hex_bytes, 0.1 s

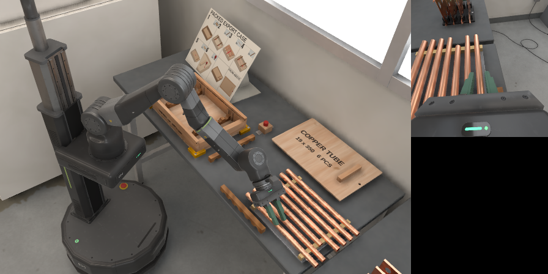R 282 1161 776, 42 66 -62, -83 0 -56, 24. Base. Camera 1225, 2 70 71, 100 -3 0

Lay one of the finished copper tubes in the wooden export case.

7D77FE8558117FC7E7C93800800800
